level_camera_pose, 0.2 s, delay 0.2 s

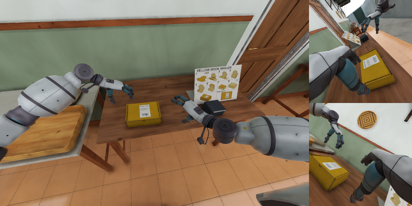R 150 490 393, -34 77 55, -40 -64 65, 119, tips 22 -13 151, 30 130 154, 5 130 155. L -213 482 486, 15 99 4, -96 16 -24, 99, tips 21 2 153, 30 -117 155, 6 -117 154. Base. Head -9 47. Camera 1460, 0 73 68, 100 0 0
R537623348466577555460436565119t500500500i500500500m500500500 L447620372515599504404516476099t500500500i500500500m500500500 B500500500 E500500

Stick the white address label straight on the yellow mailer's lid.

L441619373513599504405514474119t500512499i500488499m500487500
